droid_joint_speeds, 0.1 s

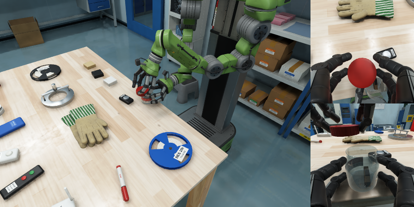R joints -42 -44 65 76 93 58 -32, 537 -30 34, 98 -9 -17, -9 -100 0, 60, tips 18 -38 147, 18 38 147, -18 40 147, -18 -40 147. L joints -24 4 70 57 128 126 -124, 606 -2 121, 50 -9 -86, -18 -98 0, 41, tips 18 29 146, 18 -29 146, -18 -36 147, -18 36 147. Torso joints 558. Camera 1044 635 694, -49 -58 -65, -77 64 0

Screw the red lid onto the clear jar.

[0.00, 0.01, 0.00, -0.01, 0.00, 0.00, 0.00, 0.68, 0.000, 0.117, -0.045, 0.000, -0.156, -0.086, 0.000, -0.159, -0.081, 0.000, 0.153, -0.081, -0.26, -0.37, 0.13, 0.26, -0.19, 0.09, 0.14, 0.67, 0.000, 0.000, 0.000, 0.000, 0.000, 0.000, 0.000, 0.015, -0.005, 0.000, -0.011, -0.005, 0.000]
